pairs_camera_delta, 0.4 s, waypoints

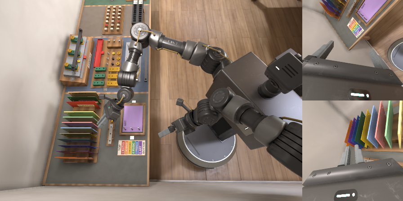R -261 123 903, -66 73 18, -36 -51 78, 15. L 85 134 784, -58 45 68, 70 -16 70, 110. Base. Camera 1063, -3 -38 -92

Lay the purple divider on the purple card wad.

R: position x=-61 y=+84 z=-26 rotation rx=+19.5 ry=-4.4 rz=+22.2 | L: position x=+0 y=+0 z=+0 rotation rx=+0.1 ry=+0.0 rz=+0.0 | base forward=+0 left=+0 turn_left=+0.0
